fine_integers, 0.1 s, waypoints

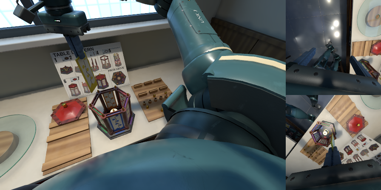R 482 -193 1178, 1 -1 -100, 87 50 1, 3. L 299 332 1199, -1 0 -100, 70 -71 0, 110. Base. Head -49 48. Camera 81 -59 1372, 44 -51 -74, -76 -66 0
48151,-19343,117766,15644,27104,-13,279,29923,33231,119918,29071,11904,-119,11000,0,0,0,-8564,8321

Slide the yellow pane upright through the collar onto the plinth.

47596,-17177,115766,15561,27184,18,0,29895,33110,120011,29069,11903,-113,11000,25,-5,4,-8395,8271
